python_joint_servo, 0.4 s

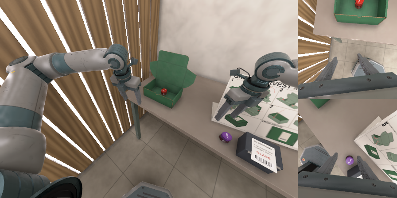R joints 105 55 -95 121 -81 91 -137, 516 -278 136, 5 1 -100, 38 -92 1, 74. L joints 96 48 -81 129 90 -94 71, 516 201 145, 21 -3 -98, -17 -99 0, 78. Torso joints 595. Base. Head 13 42. Camera 136 18 527, 72 17 -67, 23 -97 0
right.servo_j([1.831, 0.964, -1.651, 2.117, -1.421, 1.581, -2.385])
right.gripper.move(0.074)
left.servo_j([1.667, 0.834, -1.406, 2.245, 1.565, -1.646, 1.238])
left.gripper.move(0.078)
torso.move(0.595)
base.move(0.000, 0.000, 0.000)
head.move(0.228, 0.734)

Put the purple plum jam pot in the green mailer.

right.servo_j([1.805, 1.107, -1.694, 2.206, -1.453, 1.566, -2.546])
right.gripper.move(0.078)
left.servo_j([1.666, 0.834, -1.408, 2.243, 1.563, -1.646, 1.237])
